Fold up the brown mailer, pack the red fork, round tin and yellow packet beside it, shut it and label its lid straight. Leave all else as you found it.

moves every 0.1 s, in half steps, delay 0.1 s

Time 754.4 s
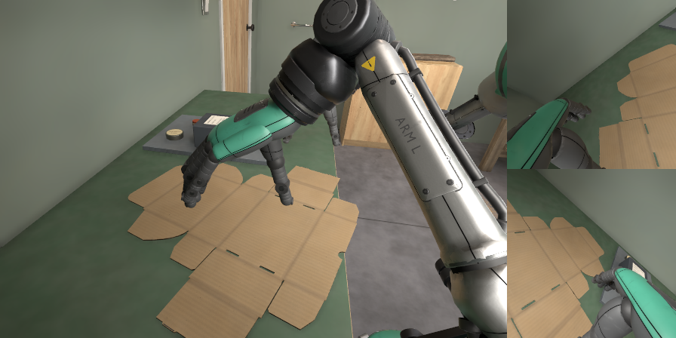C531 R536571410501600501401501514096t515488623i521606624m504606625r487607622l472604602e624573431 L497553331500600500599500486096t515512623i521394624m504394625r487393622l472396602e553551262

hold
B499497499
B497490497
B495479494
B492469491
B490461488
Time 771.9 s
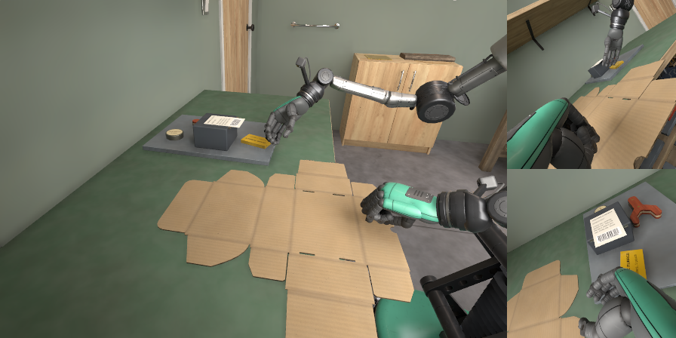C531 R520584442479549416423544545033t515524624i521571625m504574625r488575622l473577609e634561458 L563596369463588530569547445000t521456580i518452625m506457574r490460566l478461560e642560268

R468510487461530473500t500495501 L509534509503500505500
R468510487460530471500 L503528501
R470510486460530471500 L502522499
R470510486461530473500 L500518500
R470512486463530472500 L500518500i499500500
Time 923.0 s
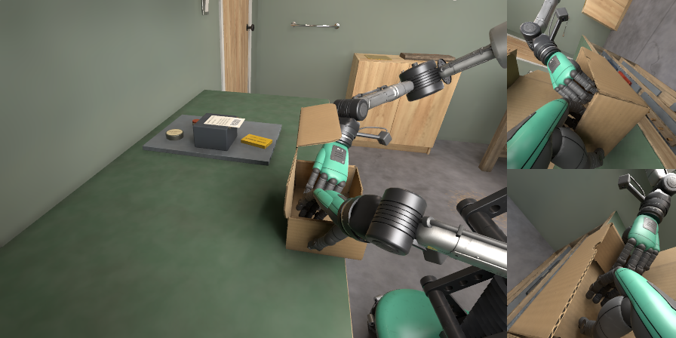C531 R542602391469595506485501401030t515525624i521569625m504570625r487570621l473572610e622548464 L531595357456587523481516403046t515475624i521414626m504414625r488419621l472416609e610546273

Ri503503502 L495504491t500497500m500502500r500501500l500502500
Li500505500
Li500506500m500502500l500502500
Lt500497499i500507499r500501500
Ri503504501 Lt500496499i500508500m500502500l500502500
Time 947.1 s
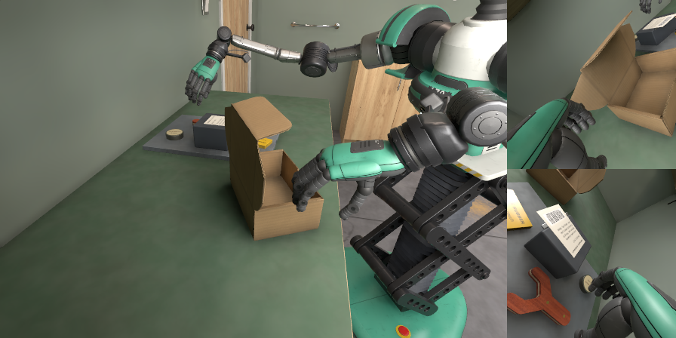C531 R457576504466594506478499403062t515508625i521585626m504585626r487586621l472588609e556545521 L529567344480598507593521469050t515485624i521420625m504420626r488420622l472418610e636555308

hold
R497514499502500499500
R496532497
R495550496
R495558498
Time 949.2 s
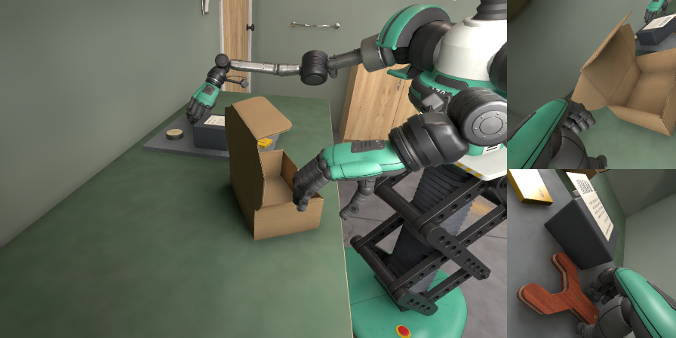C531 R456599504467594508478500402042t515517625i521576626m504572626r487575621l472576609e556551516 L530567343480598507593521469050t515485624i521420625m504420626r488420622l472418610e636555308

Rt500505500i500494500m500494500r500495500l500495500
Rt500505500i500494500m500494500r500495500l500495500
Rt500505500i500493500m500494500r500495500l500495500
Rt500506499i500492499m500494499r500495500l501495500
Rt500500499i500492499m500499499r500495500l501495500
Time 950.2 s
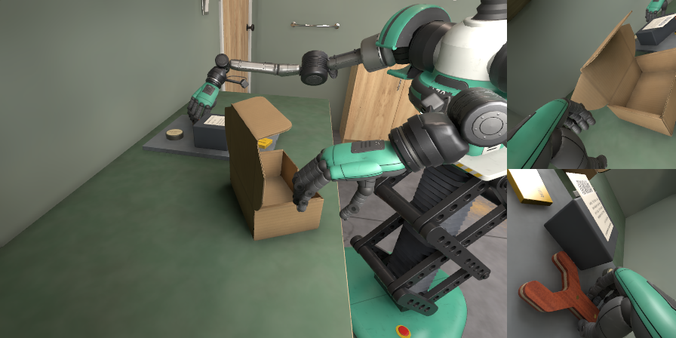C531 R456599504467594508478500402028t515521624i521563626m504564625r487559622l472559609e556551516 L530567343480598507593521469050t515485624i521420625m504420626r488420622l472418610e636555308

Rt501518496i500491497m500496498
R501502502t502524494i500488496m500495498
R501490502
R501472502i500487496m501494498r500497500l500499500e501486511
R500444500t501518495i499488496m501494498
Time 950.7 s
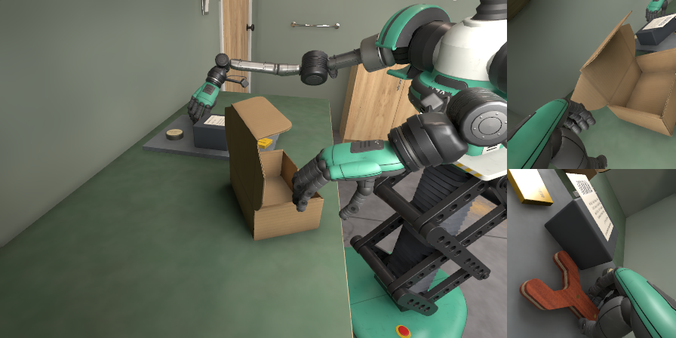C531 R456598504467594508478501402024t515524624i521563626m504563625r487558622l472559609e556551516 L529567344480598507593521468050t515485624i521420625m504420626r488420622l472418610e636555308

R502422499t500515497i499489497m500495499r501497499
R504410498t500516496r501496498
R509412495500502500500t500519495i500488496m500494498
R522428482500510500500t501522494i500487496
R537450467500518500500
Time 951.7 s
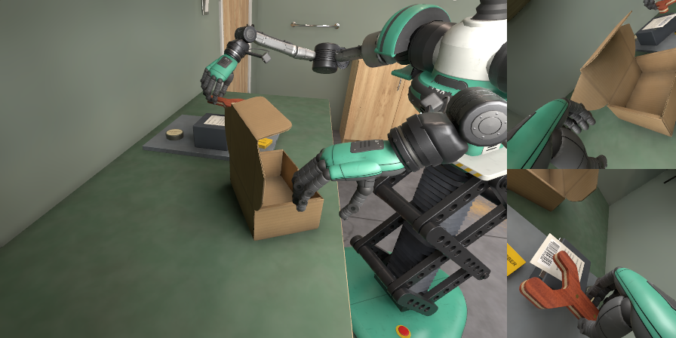C531 R473572488470594518451501413024t516523624i522562626m504562625r487557622l472558609e569546534 L529567344480598507593521468050t515485624i521420625m504420626r488420622l472418610e636555308

R575504420497540499500
R570506418499540498500
R567508417499540498500
R565508414499540498500
R561508414499540498500
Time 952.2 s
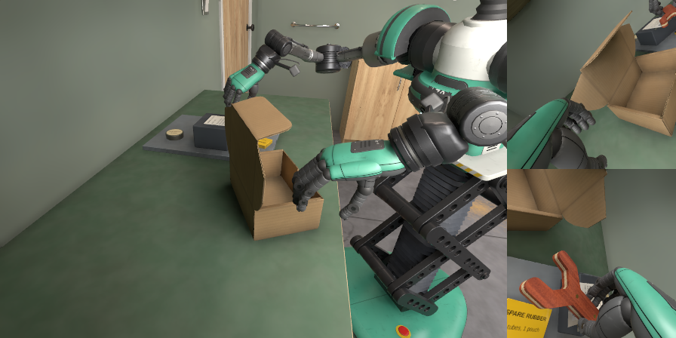C531 R491574469477594526426501433024t516523624i522562626m504562625r487557622l472558609e572547536 L530567344480598507593521469050t515485624i521420625m504420626r488420622l472418610e636555308

R555508410500536500500
R546510406500532500500t499522494
R538510401500528500500
R533512399500524500500
R530510398500520500500
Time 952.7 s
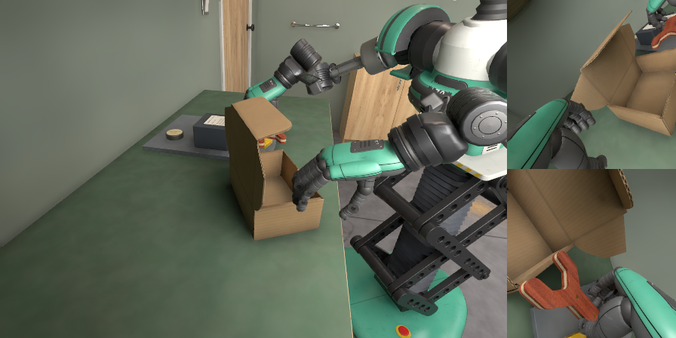C531 R505577443487594532408500462024t516523624i522562626m504562625r487558622l472558609e560560515 L529567344480598507593521468050t515485624i521420625m504420626r488420622l472418610e636555308

R529510399500516500500
R528508398500510500500
R526506398500506500500
R520504399e488494407
R513504405e492490416
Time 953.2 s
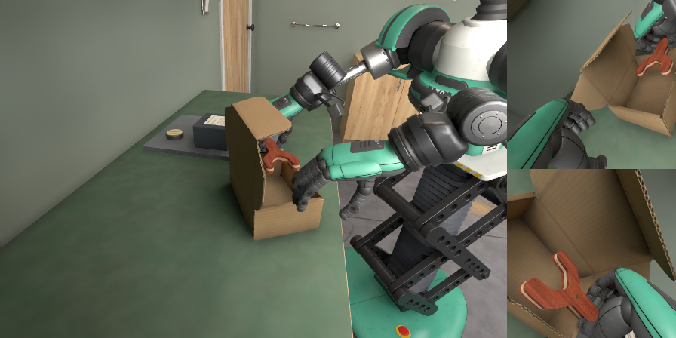C531 R512579416491594534404500473024t516523624i522562626m504562625r487558622l472558609e553565487 L529567344480598507593521468050t515485624i521420625m504420626r488420622l472418610e636555308

R506504425e497490434
R501504445
R498502470
hold
hold
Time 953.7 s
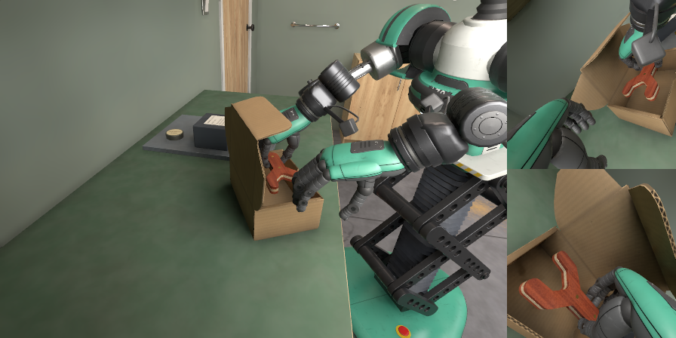C531 R513580400491594534404501473024t516523624i522562626m504562625r487558622l472558609e552562471 L529567343480598507593521468050t515485624i521420625m504420626r488420622l472418610e636555308

hold
hold
R491518500
R484542499
R479564499
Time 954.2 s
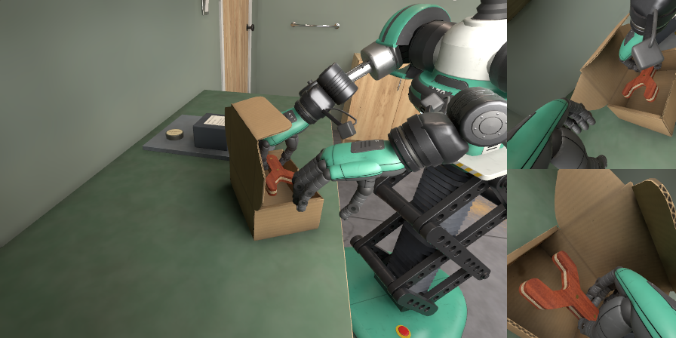C531 R512583400491594534404500472024t516523624i522562626m504563625r487558622l472558609e552563471 L530567343480598507593521469050t515485624i521420625m504420626r488420622l472418610e636555308

R481576499
R487572498
R495558498
R499536498
R500520500t499519495i499489496
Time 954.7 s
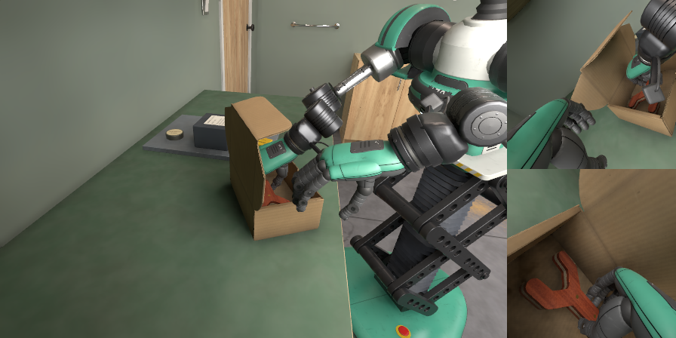C531 R508599400491594534404501472024t516523624i522562626m504563625r487558622l472558609e555568472 L529567344480598507593521469050t515485624i521420625m504420626r488420622l472418610e636555308

R500508500t500521494i499488495
Rt500523494i499488496
R501506502499500498500
Rr501497499
R500500500500500500500
hold
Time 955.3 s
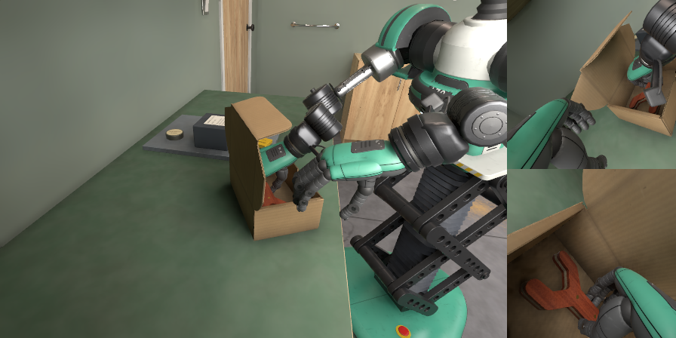C531 R508601400490594533404500472024t515523624i521562626m504562625r487557621l472558609e556569473 L530567344480598507593521469050t515485624i521420625m504420626r488420622l472418610e636555308

hold
hold
R500500500
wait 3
Rt500522494
Rt500510498i500494499m500497499r500498499
Rt500499500i500501500m500501500r500501500
Rl500501500
Rt500499500i500502500m500502500r500502500l500502500
Rt500499500i500502500m500502500r500503500l500503500
Rt500497500i500504500m500503500r500504500l500504500
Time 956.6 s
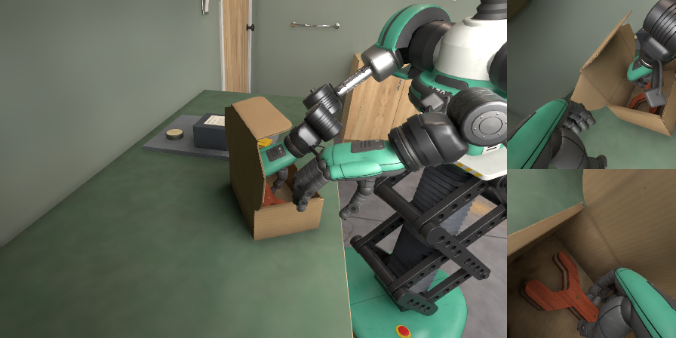C531 R508601400490594533404500472028t515521625i521563626m504564625r488559621l472559609e556569473 L530567344480598507593521469050t515485624i521420625m504420626r488420622l472418610e636555308

Rt500493500i500514499m500510500r500510500l501510500
Rt500489500i500521499m500515500r500515500l499517501
Rt500487500i500524498m500516500r500519500l499523500
Rt500485500i500516500m500517500r500521500l499522498
Rt500484500i500513501m500518500r500518501l501518496
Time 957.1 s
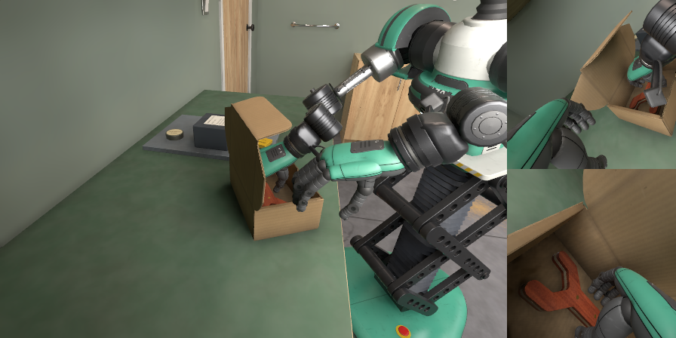C531 R508601400490594533404500472057t515510625i521585625m504580626r488576622l471579610e556569473 L529567344480598507593521469050t515485624i521420625m504420626r488420622l472418610e636555308

Rt500487500i500508501m500518499r500516500l501512496
Rt500495500i500505500m500514499r500511499l501507497
Rm500510499r500506499
hold
Rm501502500
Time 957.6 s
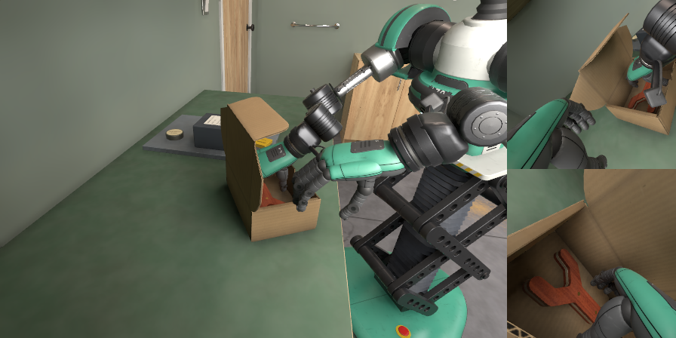C531 R508601400490594533404500472092t515494625i521599626m504604625r487599621l472598605e556569473 L529567344480598507593521468050t515485624i521420625m504420626r488420622l472418610e636555308

R500490500m501499500
R501478502499500498500m500498500
R506456503m500496500
R512434505m500495500
R518422518496502502500
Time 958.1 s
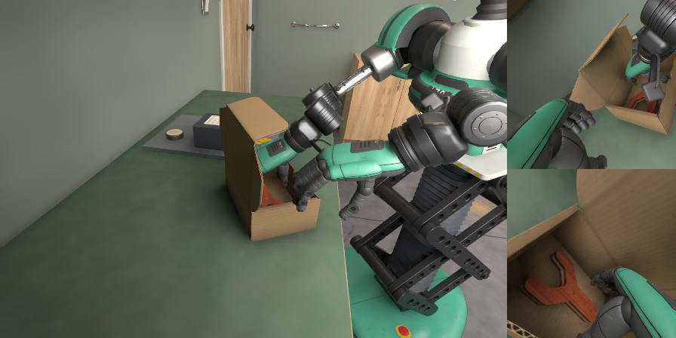C531 R509597400491594533404500472092t515494625i521599625m504603625r487600621l473598605e555568473 L529567343480598507593521468050t515485624i521420625m504420626r488420622l472418610e636555308

R522422534492506502500
R518438556485510501500t500499499
R508458579479514502500e505508574
R494476596479516502500
R482486604479514504500
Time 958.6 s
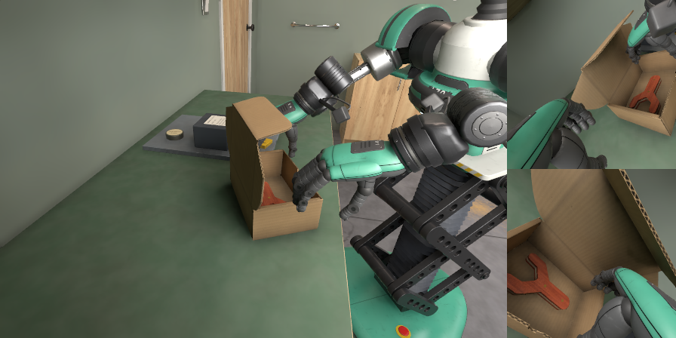C531 R513580411491597523402495479090t515495624i521599625m504599625r487600621l473598605e554567482 L530567343480598507593521468050t515485624i521420625m504420626r488420622l472418610e636555308

R473490604481512503500
R469490604486510503500
R465490602489510501500
R462490599489508501500e532480587
R452492590489508501500
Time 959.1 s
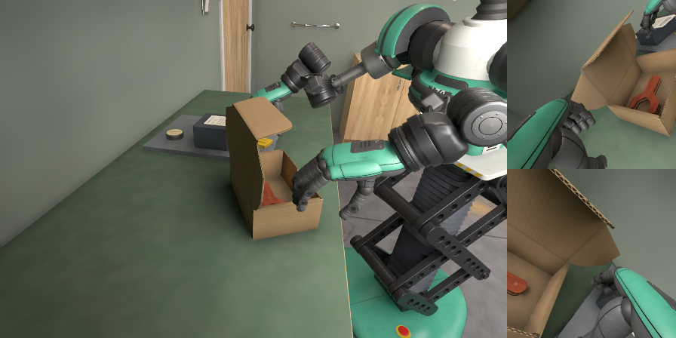C531 R506576437489599509401490491090t515494624i521599625m504599625r487600621l473598605e562568508 L529567344480598507593521469050t515485624i521420625m504420626r488420622l472418610e636555308

R441492581492506502500
R427494568494504501500
R415494558
R407496551498502501500
R406496549496504502500
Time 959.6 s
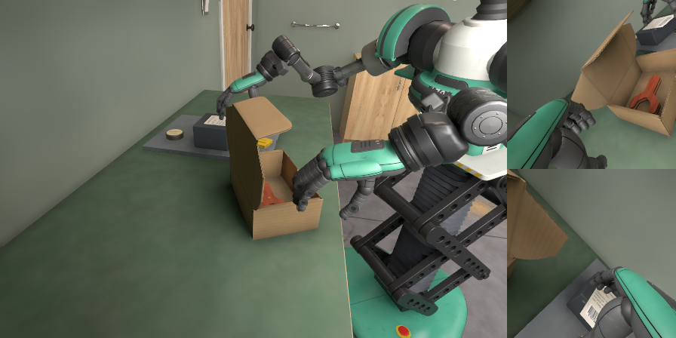C531 R489575458489599502401489496090t515494624i521599625m504599625r487600621l473598605e566563520 L530567344480598507593521469050t515485624i521420625m504420626r488420622l472418610e636555308

R405498547
R403498544
R401498539499500503500
R398500533
R399502531
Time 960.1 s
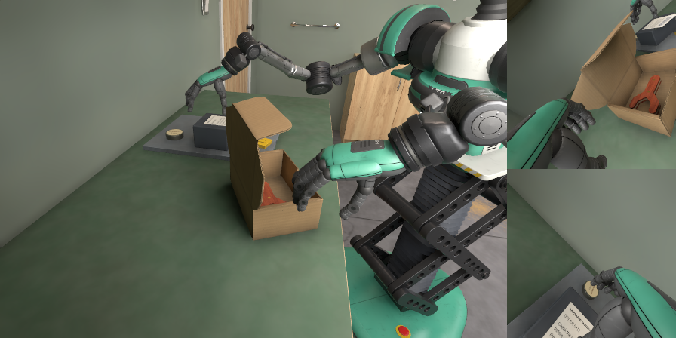C531 R464574470489599500401489497090t515494624i521599625m504599625r487600621l473598605e560559515 L530567344480598507593521469050t515485624i521420625m504420626r488420622l472418610e636555308

R399504528
R409510525
R424522519
R447538512
R471554506
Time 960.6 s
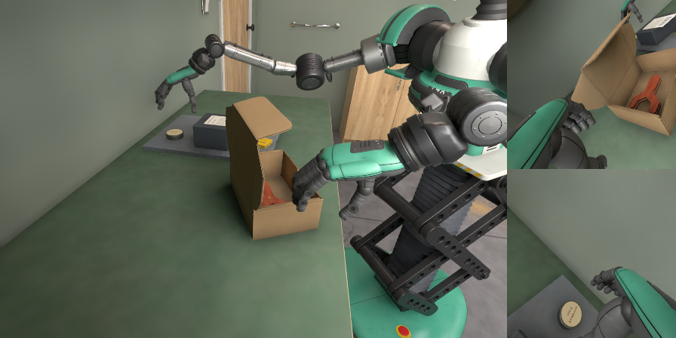C531 R439577478489599500401489497090t515494624i521599625m504599625r487600621l473598605e548550501 L529567344480598507593521469050t515485624i521420625m504420626r488420622l472418610e636555308

R489558501
R497550499501502502500
R499532498
hold
hold
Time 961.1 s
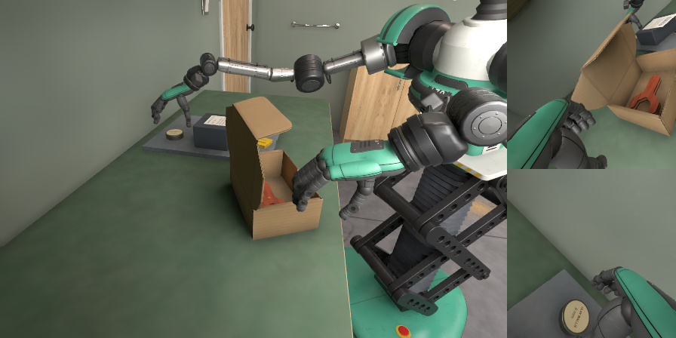C531 R436590479488599500401488498090t515494624i521599625m504599625r487600621l473598605e548552497 L529567344480598507593521468050t515485624i521420625m504420626r488420622l472418610e636555308

hold
R502502499t500502500m500499500r500499500l500499500
R503512492t500506500i500495500m500494500r500495500l500496502
R503524485500502500500t500506500r500495500l500495502
R502532486t500506500i500496500m500494500r500495500l500495502
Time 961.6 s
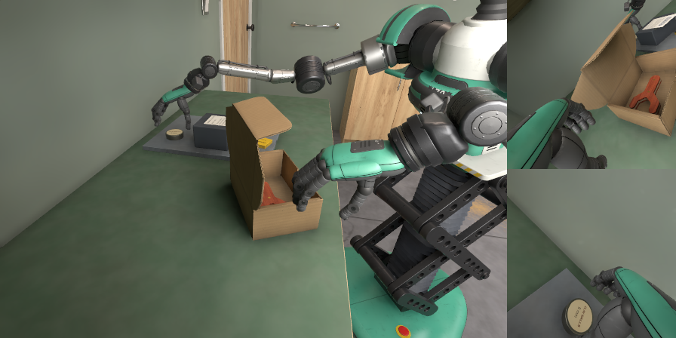C531 R436592478488599500401488498083t515498624i521596626m504596625r488597621l473595607e548553497 L529567344480598507593521468050t515485624i521420625m504420626r488420622l472418610e636555308

R500532496500502500500t500506500i500496500m500495500r500495500
R500526500t500506500i500496500m499495500r500495500l500494501
R500516500t500506500i500496500m499495500r500495500l500494501
R500508500t500506500i500496500m500495500r500495500l500495500
Rt500505500i500496500m500495500r500495500l500496500
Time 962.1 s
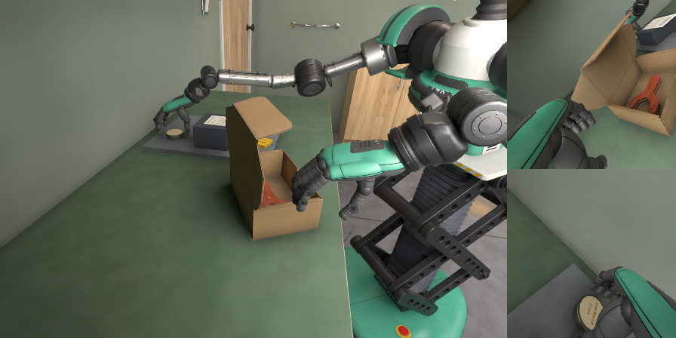C531 R436598477488599500401488500068t515506624i521590626m504588625r488590621l473586609e548555495 L529567344480598507593521468050t515485624i521420625m504420626r488420622l472418610e636555308

Rt500505500i500496500m500495500r500495500l500496500
Rt500505500i500496500m500495500r500495500l500496500
Rt500505500i500496500m500495500r500495500l500496500
Rt500505500i500495500m500495500r500495500l500496500
Rt499500500i500495500m500501500r500495500l500496500
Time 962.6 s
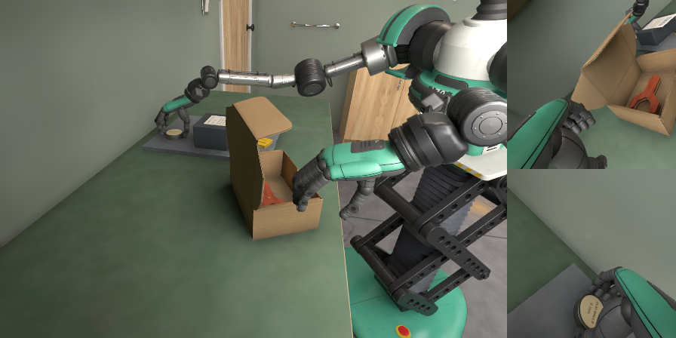C531 R436598477489599500401489500056t515511624i521583626m504581625r488581621l473579609e548554495 L530567344480598507593521468050t515485624i521420625m504420626r488420622l472418610e636555308

Ri500495500r500495500l500496500
Ri500495500r500495500l500496500
Ri500495500r500495500l500496500
Rt500503500i500499500r500499500l500503500
Rt500510500i500498500m500498500
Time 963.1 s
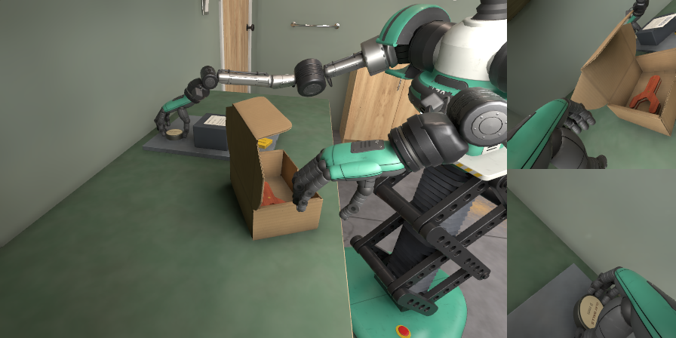C531 R436598477488599500401488500055t515510624i521577626m504582625r488574622l473573609e548554495 L529567343480598507593521469050t515485624i521420625m504420626r488420622l472418610e636555308

R500498500t501516499i500495499m500497500
R500486500t501517499i500493499m500496500r500498500
R500468500t500516498i500491498m500495499l500499500
R501442502i500490499m500494499l500498500
R503420501r500497499e495474516
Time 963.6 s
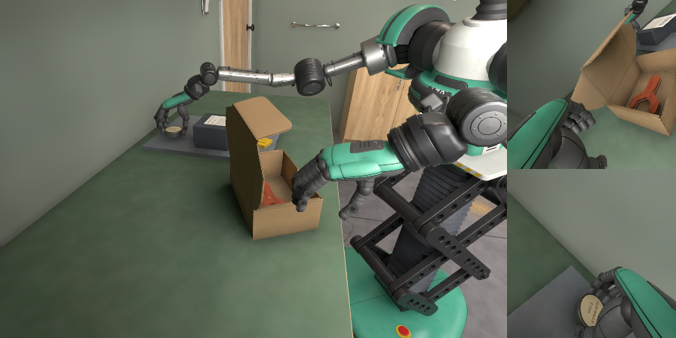C531 R436594477488599500401488500051t516513625i521577625m504581625r487575622l473577609e548554495 L529567344480598507593521468050t515485624i521420625m504420626r488420622l472418610e636555308

R506410499
R513414495500498500500
R536436490
R561458486500496500500
R586480482500494500500
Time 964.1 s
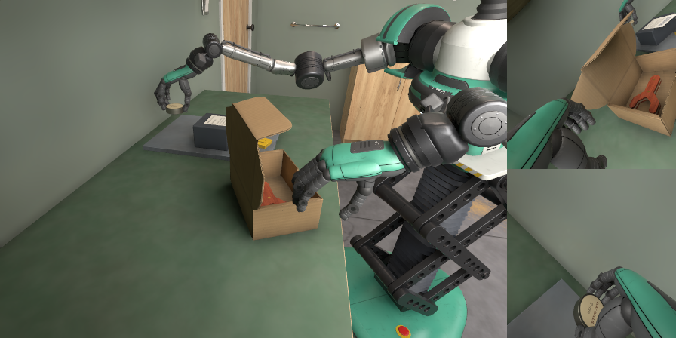C531 R441574475488599500401488499051t516513624i521577626m504581625r487575621l473575609e548550501 L529567343480598507593521468050t515485624i521420625m504420626r488420622l472418610e636555308

R600492479499492498500
R607500476499492498500
R608502473501492497500
R606504465501490497500e542514550
R603504460499490498500
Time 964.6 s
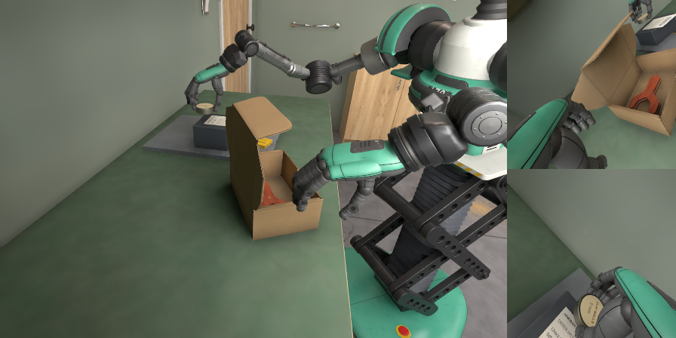C531 R464572470487599500401487493051t516513624i521577626m504581625r487575621l473575609e560559516 L529567344480598507593521468050t515485624i521420625m504420626r488420622l472418610e636555308

R600506454499490498500
R599506453499488498500
R597506449501488497500
R593506445501488497500
R580508433499490498500
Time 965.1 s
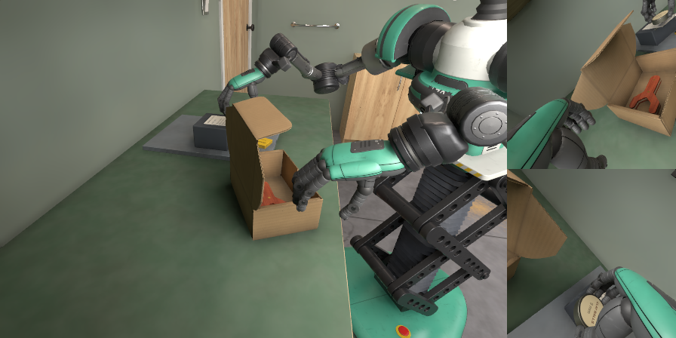C531 R493573456487599499402487482051t516513624i521577626m504581625r487575621l473575609e569561524 L530567344480598507593521468050t515485624i521420625m504420626r488420622l472418610e636555308

R567512422499490498500
R553512411499492498500
R542512404499494498500
R537510397499494498500
R534508396
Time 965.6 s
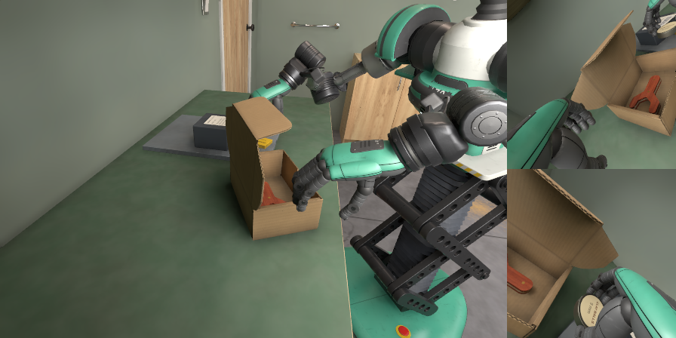C531 R508577434488599497404488475051t516513624i521577626m504581625r487575621l473575609e566568515 L529567344480598507593521468050t515485624i521420625m504420626r488420622l472418610e636555308

R531504396
R529502397e472506408
R528500395e475500409
R527500396
R525502397
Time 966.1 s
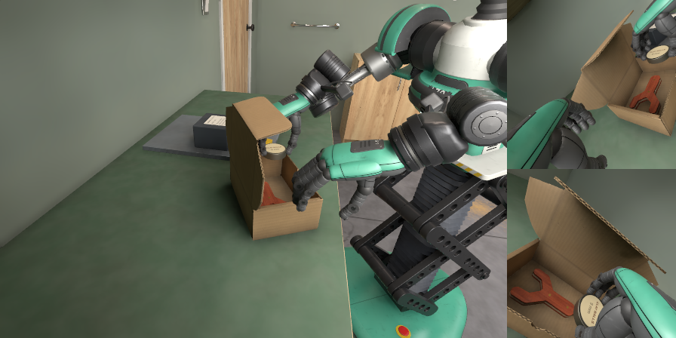C531 R515578406489599497404488474051t516513624i521577626m504581625r487575621l473575609e559571491 L529567344480598507593521468050t515485624i521420625m504420626r488420622l472418610e636555308

R524504404t499516498i499492499r501498500
R517504421e489482436
R511504443e484474461
R505500470e488480481
R502500490
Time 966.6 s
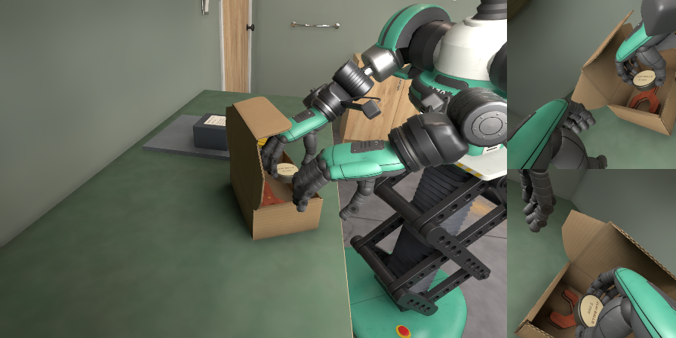C531 R520579385488599498404488474051t515513624i521577626m504581625r488575622l473575609e556568471 L529567343480598507593521469050t515485624i521420625m504420626r488420622l472418610e636555308

hold
hold
R493516499500498500500
R485536497
R480556497
R479564495
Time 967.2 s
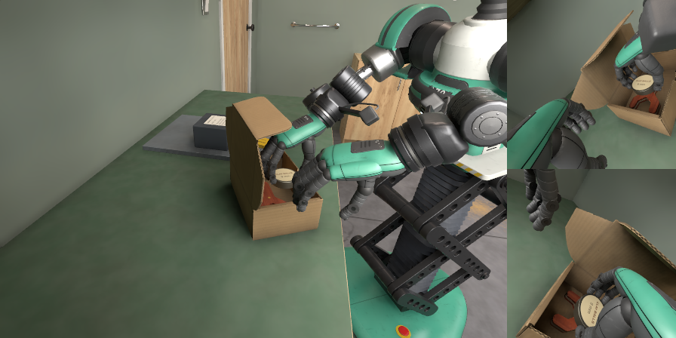C531 R518583384489599497404488473051t515513624i521577626m504581625r488575622l473575609e556568471 L530567343480598507593521469050t515485624i521420625m504420626r488420622l472418610e636555308

R485560497
R490546498498500501500
R496530500
R500516500
R502506499
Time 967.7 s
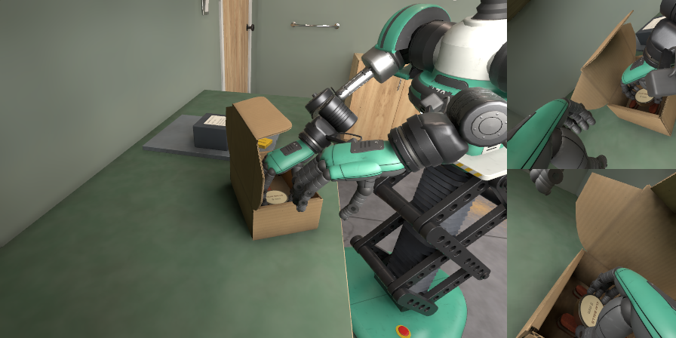C531 R515596383488599497404488473051t515513624i521577626m504581625r488575622l473575609e559572473 L529567343480598507593521469050t515485624i521420625m504420626r488420622l472418610e636555308

hold
hold
R500500500
hold
R500500500
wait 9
Rt500513499i499493499m501496500
Rt500505500i500497500m500499500r500499500
Rt500499500i500501500m500501500r500501500
R500500500t500499500i500501500l500502500
Rt500499500i500502500m500502500r500502500l500503500
Rt500498500i500502500m500502500r500503500l500503500
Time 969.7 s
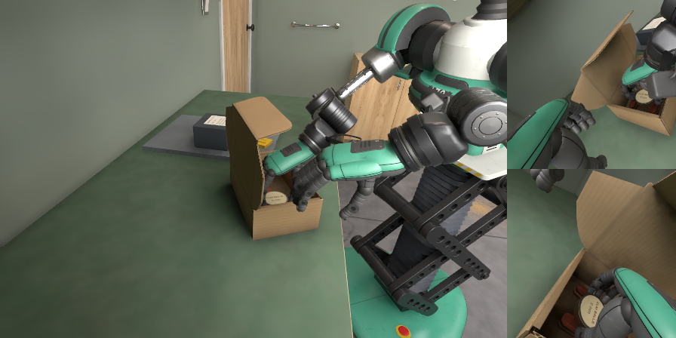C531 R515597383488599497404488473055t515511625i521579626m504582625r488576622l473576609e559572473 L529567344480598507593521469050t515485624i521420625m504420626r488420622l472418610e636555308

Rt500495500i500506500m500505500r500506500l500506500
Rt500491500i500512500m500510500r500514500l500512499
Rt500489500i500514500m500512500r500516500l500515498
Rm500507500
hold
